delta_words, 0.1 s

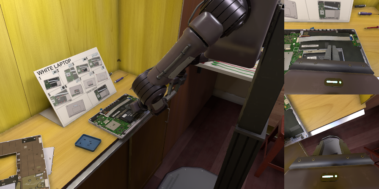R 211 657 1084, -11 99 13, 77 0 64, 50. L -42 713 990, -62 58 53, 65 0 76, 3. Base. Camera 1501, 3 54 84, 100 -5 0

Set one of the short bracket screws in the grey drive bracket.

R right 0 tipaway 0 L right 0 tipaway 0 open 6 B500500500
